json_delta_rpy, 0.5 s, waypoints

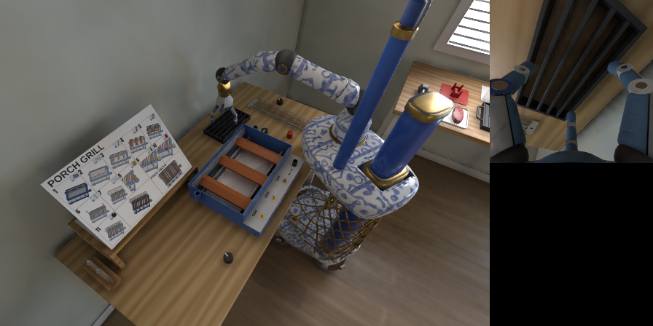R 545 371 58, 1 -1 -100, 90 43 0, 121, tips 0 -69 147, 60 34 147, -59 34 147. Base. Camera -463 829 1020, 55 -32 -77, -48 -88 3

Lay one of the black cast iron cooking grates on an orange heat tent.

{"arm": {"position": {"x": 0.0, "y": 0.2, "z": -29.2}, "rotation": {"roll": -0.1, "pitch": 0.2, "yaw": 0.5}, "thumb": {"thumb_x": 0.0, "thumb_y": -0.2, "thumb_z": 0.0}, "index": {"index_x": 0.1, "index_y": -0.4, "index_z": -0.2}, "middle": {"middle_x": -0.1, "middle_y": 0.2, "middle_z": -0.1}}, "base": {"forward": -0.1, "left": 0.1, "turn_left": 0.0}}
